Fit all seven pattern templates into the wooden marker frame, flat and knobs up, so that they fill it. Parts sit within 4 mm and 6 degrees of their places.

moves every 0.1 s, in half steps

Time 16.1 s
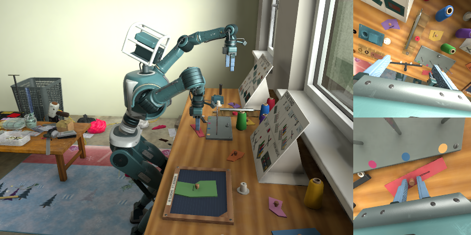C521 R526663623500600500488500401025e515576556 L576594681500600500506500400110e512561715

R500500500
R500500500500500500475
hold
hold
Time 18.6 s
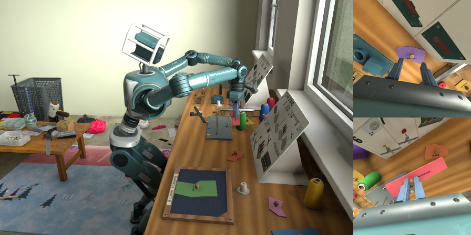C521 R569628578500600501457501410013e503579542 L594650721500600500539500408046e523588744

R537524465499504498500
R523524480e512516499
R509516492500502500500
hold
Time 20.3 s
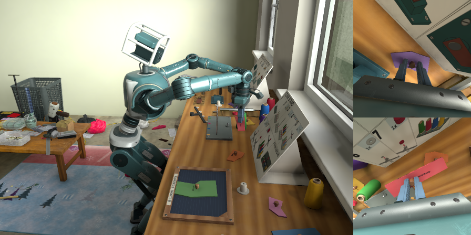C521 R573632574500600501455501410013e505582542 L594664721500600500539500408024e524595746

hold
hold
hold
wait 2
L499482498
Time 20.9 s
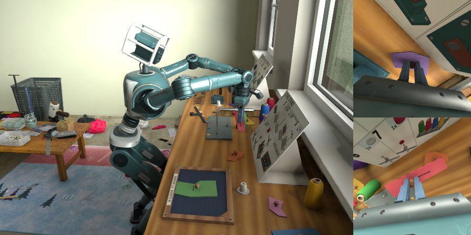C521 R573632574500600501455501410013e505582542 L594664721500600500540500408014e524595746

L498460497
L492436484
L481424469500502500500
L470424445500504500500
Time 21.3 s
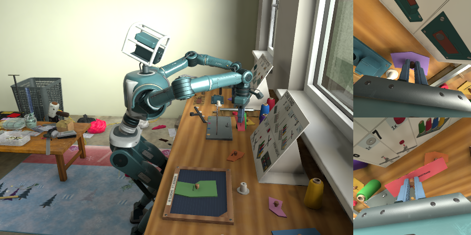C521 R573632575500600501455501410013e505582542 L592653718500600500539500408014e522589745

L462432429500504500500
L455442419500504500500
L453446416500504500500
L453452416499504503500e491460472
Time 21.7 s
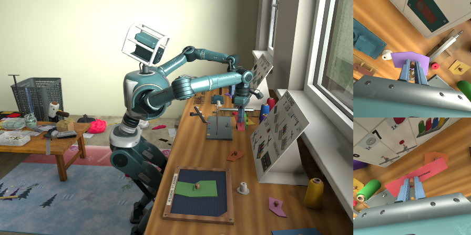C521 R573632574500600501455501410013e505582542 L584641704501600500537500407014e520581743

L453452413498504501500e492460467
L453454413500504500500e492464464
L454456418500504500500e492470464
L460460428e495474465
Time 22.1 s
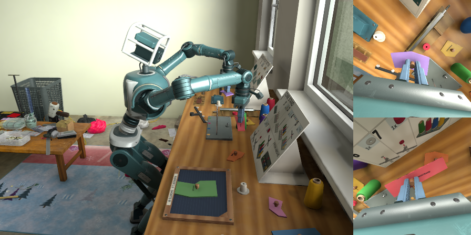C521 R573632574500600501455501410013e505582542 L573630684500600500534500406014e518573735

L466466439498502501500e496478469
L476476454
L483484468
L492492484
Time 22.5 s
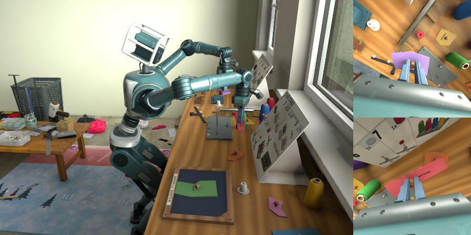C521 R573632574500600501455501410013e505582542 L567624674500600500533500405014e517569730

L497496495
hold
hold
B500499500
B499497500
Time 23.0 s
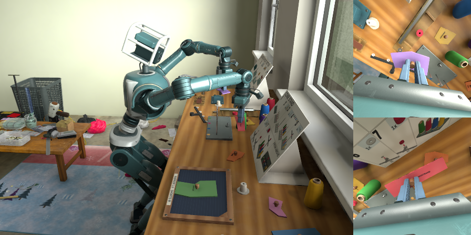C521 R573632574500600501455501410013e505582542 L567624673500600499533499406014e517569730

B499495501
B498492501
B498489501
B497485501
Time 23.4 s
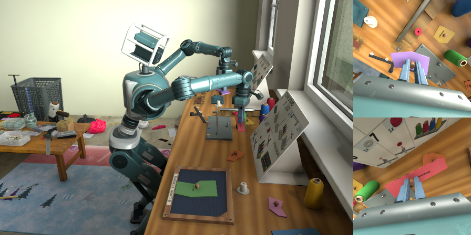C521 R573632572500600501456501410013e505582539 L566624671500600499533499406014e516569727

B496482502
B496480503
B495478503
B495476503
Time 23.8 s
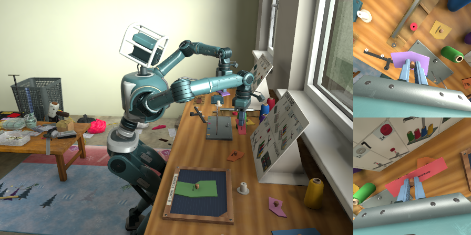C521 R572632564500600501456501410013e504582531 L565624663500600499534499406014e515569719

B494473503
B494471503
B494469503
B494467504
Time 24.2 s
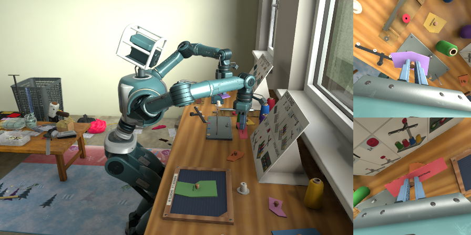C521 R571632553500600501457501410013e503582519 L563624652500600499534499406014e512569707

B493465504
B492463504
B492462504
B492461504
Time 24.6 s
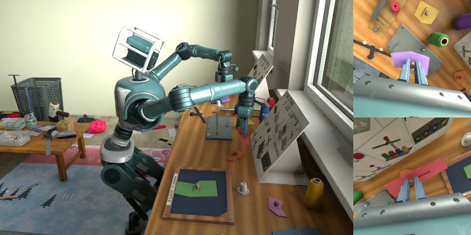C521 R570632541500600501458501409013e503582505 L561624640500600499535499406014e509569693

B492461505
B492460505
B492459505
B491458504
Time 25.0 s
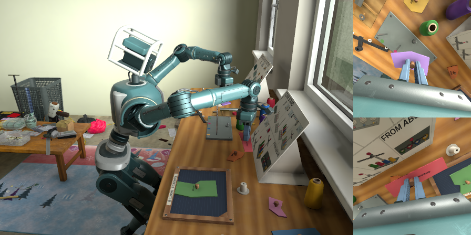C521 R569632524500600501459501409013e503582489 L559624623500600499537499407014e506569677

B491458504
B491459505
B492460505
B492460505
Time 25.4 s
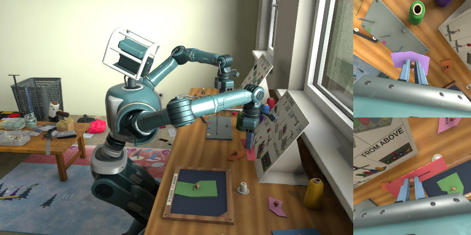C521 R568632508500600501461501408013e502582472 L557624607500600500538500408014e503569660

B492460504
B492461504
B492462504
B493464504
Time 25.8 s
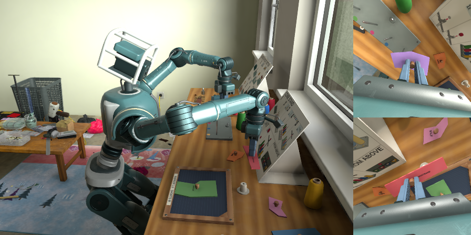C521 R568632493500600501462501408013e502582456 L555624591500600499539500408014e501569644

B493466504
B493467504
B493469504
B494471503
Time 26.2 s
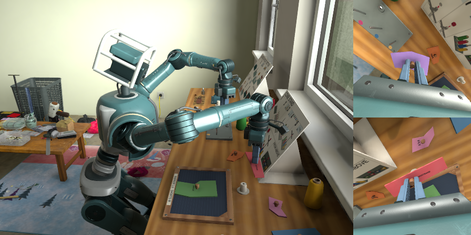C521 R567632480500600501463501407013e502582442 L553624578500600500540500408014e499569630

B495473503
B495475503
B496478502
B496481502
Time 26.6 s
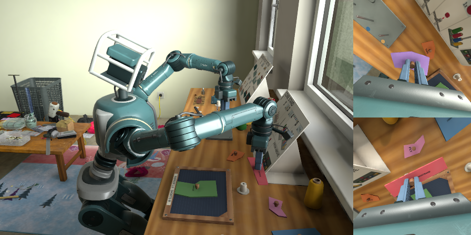C521 R567632471500600501464501407013e502582432 L552624569500600500541500409014e498569620

B497484502
B497486502
B498489501
B498492501
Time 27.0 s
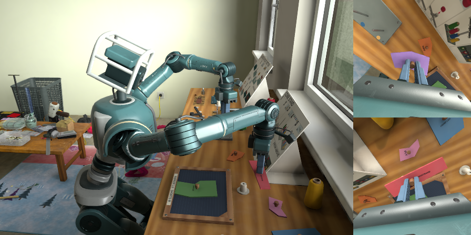C521 R567632466500600501464501407013e503582426 L552624564500600500541500409014e497569614

B499495500
hold
hold
hold
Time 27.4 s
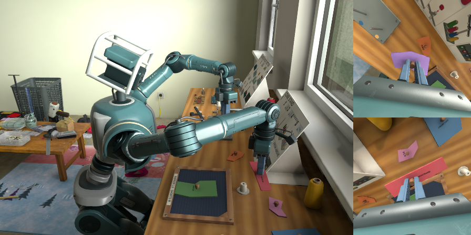C521 R567632464500600501464501407013e503582425 L552624562500600500541500409014e497569613

hold
hold
R489506512
R476514529
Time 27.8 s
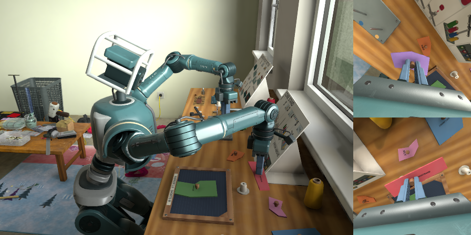C521 R566633466500600501464501407013e502582425 L552624562500600499542500409014e497569613

R458524548
R445530562500502500500
R438534572
R435538576501502502500
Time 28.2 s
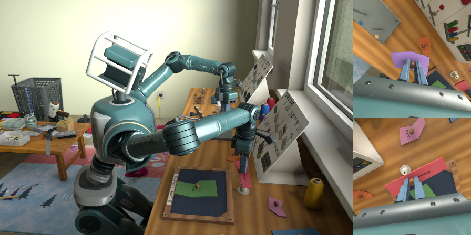C521 R555640479501600500463500407013e501581425 L552624562500600499542500409014e497569613

R435540576501502502500e511496512
R438542572
R447542560
R458540548
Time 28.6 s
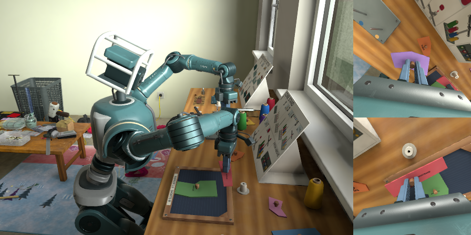C521 R543649493500600500462500407013e504579429 L552624562500600499542500409014e497569613

R473536531
R485530517
R495516506500502500500
R498506501
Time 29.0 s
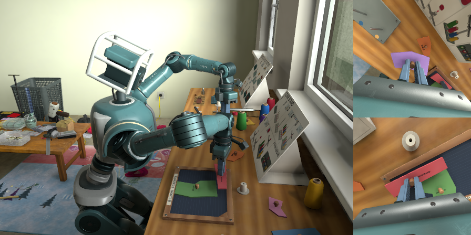C521 R540654496500600500462500408013e507579431 L552624562500600500541500409014e497569613

hold
R500500500
R500502500
R498510494
R497518488498498504500
R496522491
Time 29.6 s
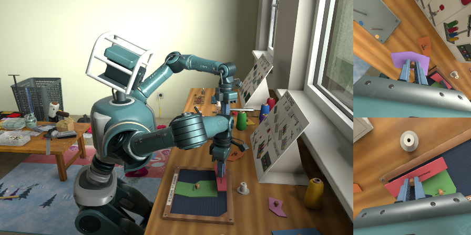C521 R539656495499600500462499408013e507580431 L552624562500600499542500409014e497569613

R497520495498500504500
R499516498498500504500
R500512500
R504508502
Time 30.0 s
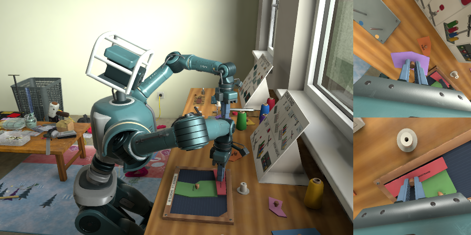C521 R539659494496600498462497407013e508581431 L552624562500600499542500409014e497569613

R505502504
R507500503
R504500502
R503502501501500497500
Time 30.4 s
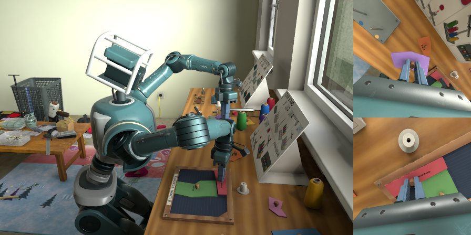C521 R540660495496600498462497407013e509581432 L552624562500600499542500409014e497569613

R501506502504500495500
R500506500504500492500
R499506498503500493500
hold
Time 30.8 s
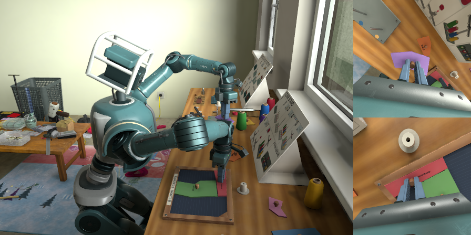C521 R540661495500600500462500407013e508581431 L552624562500600499541500409014e497569613

R500504500
R500502500
hold
hold
R500502500502502499512
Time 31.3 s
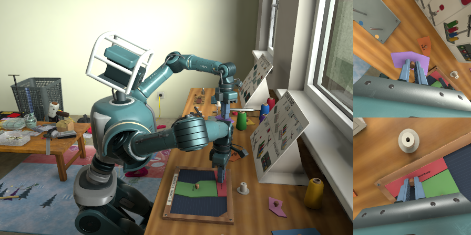C521 R540661495501600500462500407013e508581431 L552624562500600499542500409014e497569613

hold
R500502500500500500500
hold
hold
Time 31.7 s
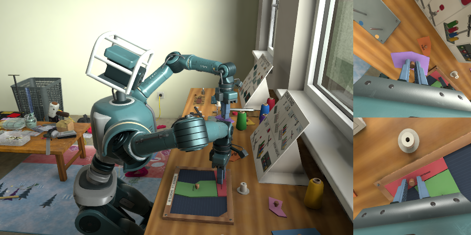C521 R540661495501600500462501408025e508582431 L552624562500600499542500409014e497569613

hold
R500482500500500500521e495500493
R499462498500504500500e489494491
R502442484500522500500e474488479
